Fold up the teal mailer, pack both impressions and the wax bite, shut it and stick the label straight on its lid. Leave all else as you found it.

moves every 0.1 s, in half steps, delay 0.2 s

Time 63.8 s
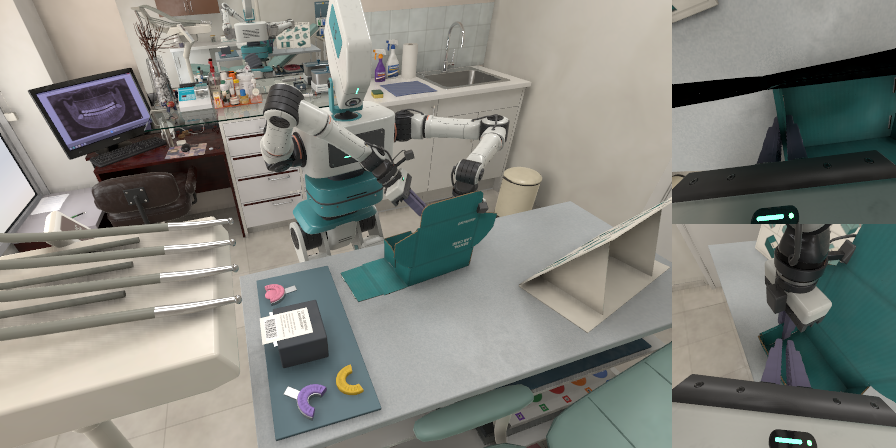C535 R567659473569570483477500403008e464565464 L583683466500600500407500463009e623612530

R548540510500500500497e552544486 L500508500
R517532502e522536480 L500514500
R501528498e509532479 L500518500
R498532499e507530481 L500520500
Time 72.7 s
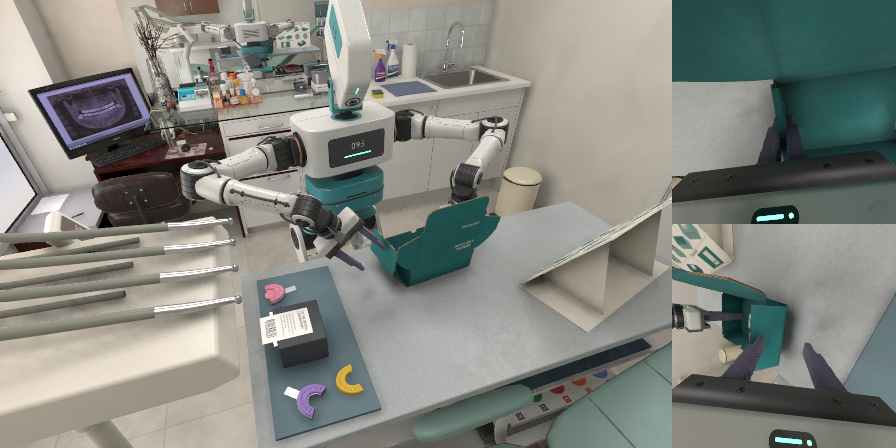C535 R517665440560577524429564472072e407605451 L583686466500600499407500463009e623614530

R541506516
R537512513
R532518512500500500473
R527522509
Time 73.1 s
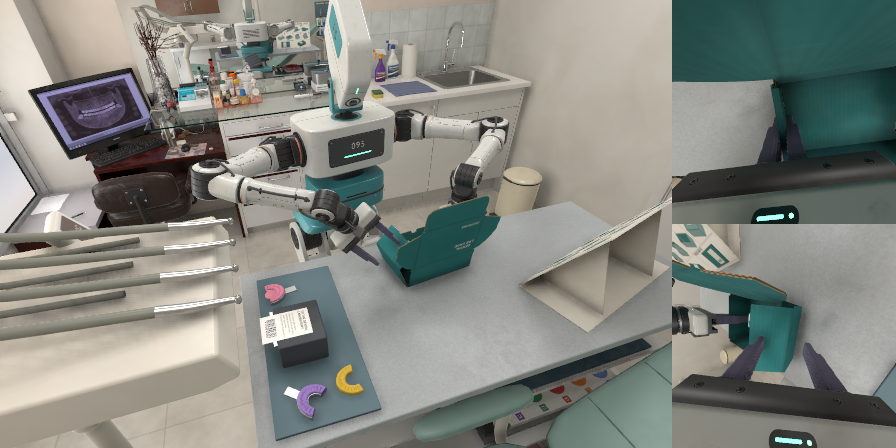C535 R528665445560577524429564472072e415604447 L583686466500600499407500463009e623614530

R523522508
R519518507499500504500
R516512504496500509500e531480494
R514508505494500516500e542466495
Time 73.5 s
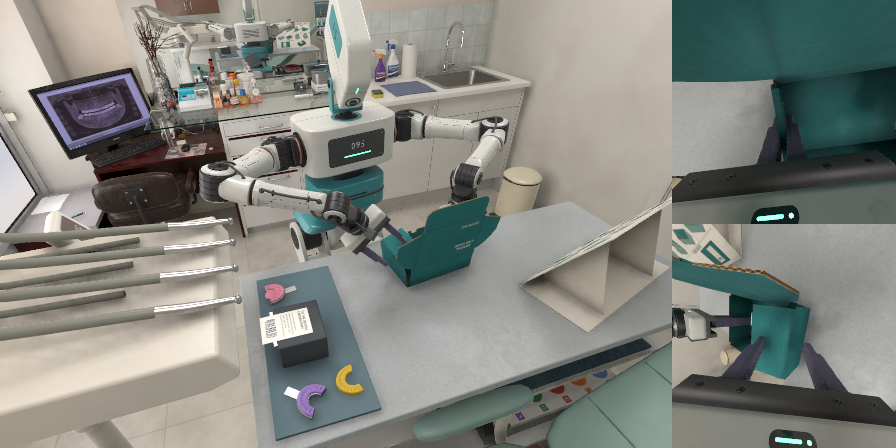C535 R534669447560576524429565472072e421604445 L583686466500600499407500463009e623614530

R514508505490500525500e561454496
R511514503486500535500e581442501
R507516502484500540497
R504516501484500541500
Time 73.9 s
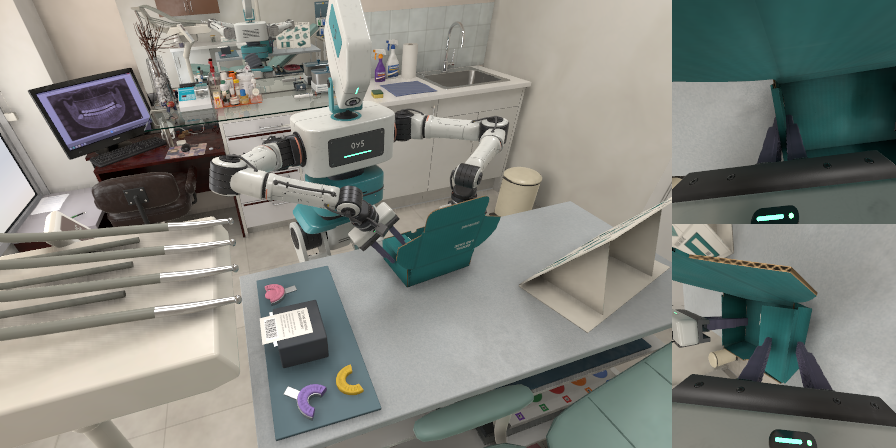C535 R537671448551584520422555470046e430598444 L583686466500600499407500463009e623614530

R502518499484500541500
R502522499485500537500
R502528499486500535500
R498532499488500532497
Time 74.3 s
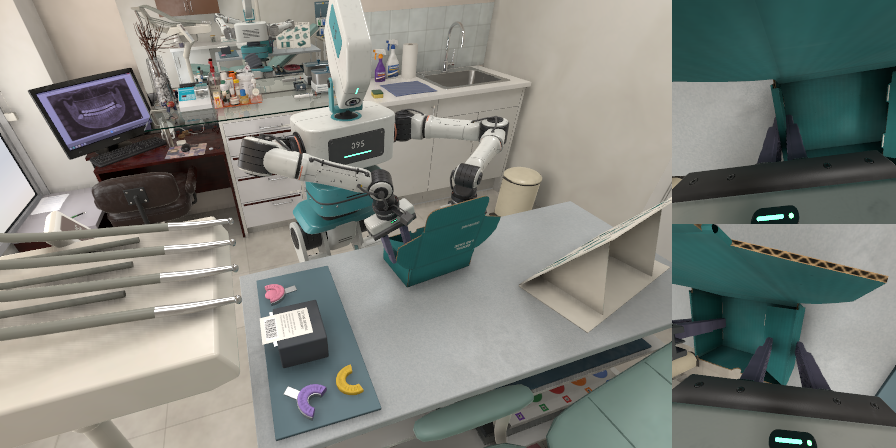C535 R538674449523597509410525465043e450587446 L583686466500600499407500463009e623614530

R493534498489500528493
R491534496492500523500e554502517
R488530495493500519491
R488520495495500512500
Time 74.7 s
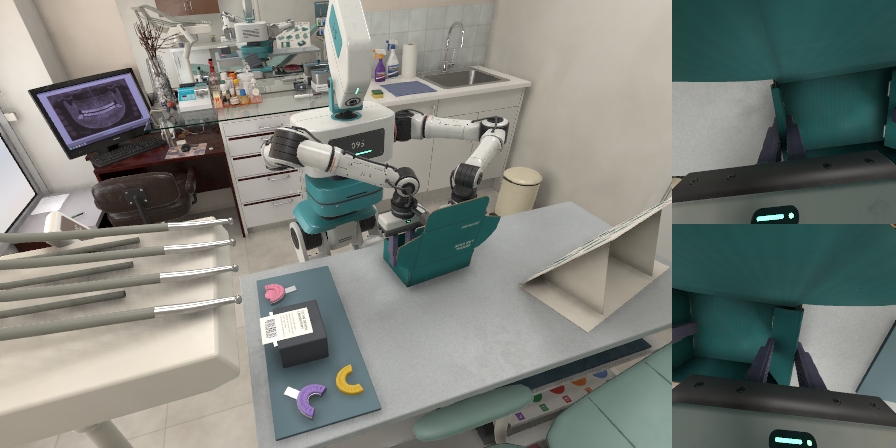C535 R537679448501600501407501464037e468586450 L583686466500600499407500463009e623614530

R495514497499500504490
R495510497500500500500
R495508497501500498490
R495506497503500495490
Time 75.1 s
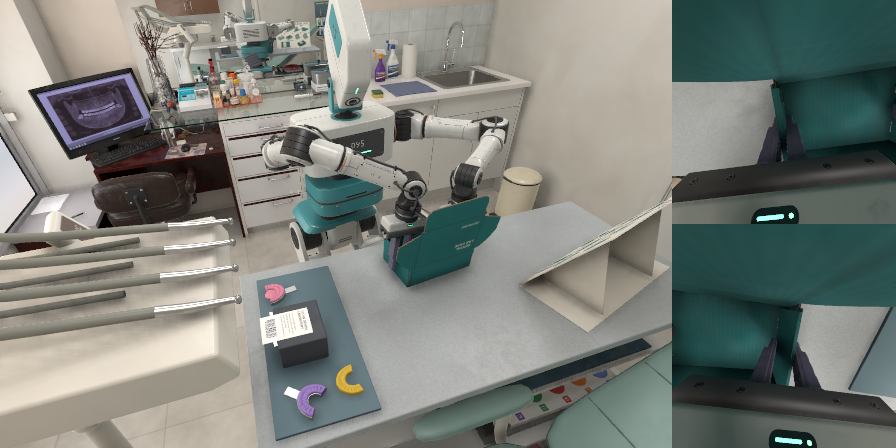C535 R535682447490599496407490464026e473586452 L583686466500600499407500463009e623614530

R496504499504500493490
R498502499504500491491
R498502499502500493493
R498502499501500498494
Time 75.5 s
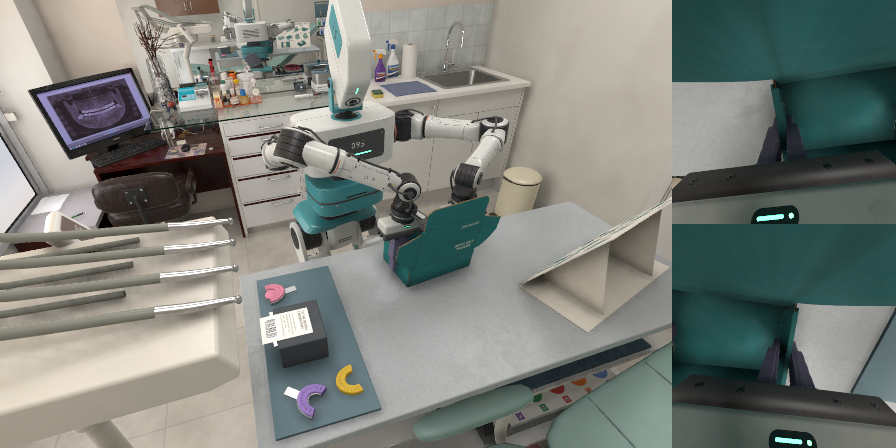C535 R534683447496600498407496463015e468586450 L583686466500600499407500463009e623614530

R500500500500500500495
hold
hold
hold
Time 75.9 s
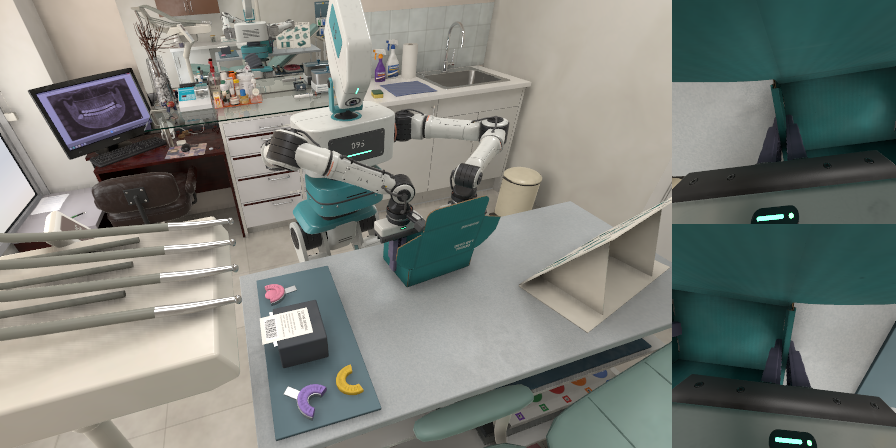C535 R534683447500600500407500463008e465586449 L583686466500600499407500463009e623614530

hold
hold
R502500499500500500509 L501500502502500501519
L501496502
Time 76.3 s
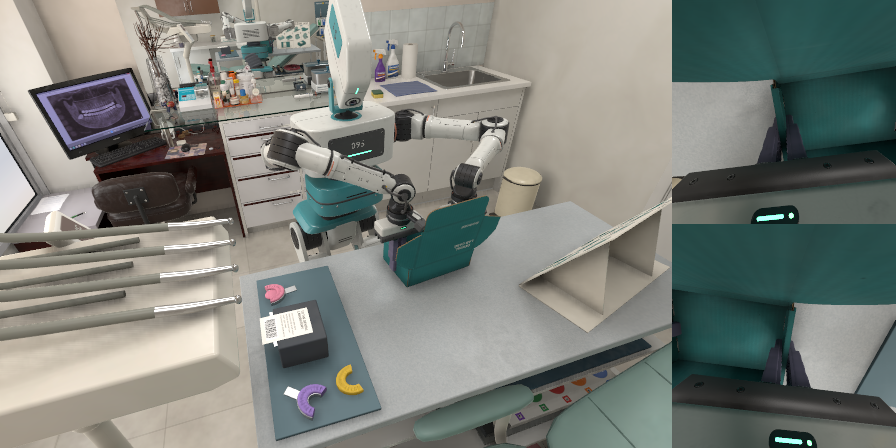C535 R534683447500600500407500463008e465586449 L583686466500600499407500463009e623614530

L500494500
L500490500
L500464500
R498500499500500500500 L500438500500500500500
